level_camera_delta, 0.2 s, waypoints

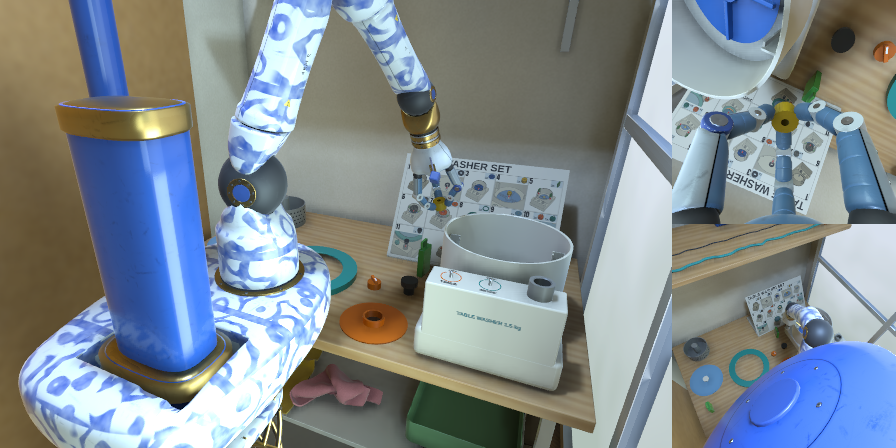R 234 335 922, 31 93 20, -79 14 59, 22, tips 0 -19 146, 18 10 146, -15 9 146. Base. Camera 569, 0 39 92, 100 0 0

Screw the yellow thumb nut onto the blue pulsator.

R543487458490485503485t500511495i484491492m515491491 B500500500
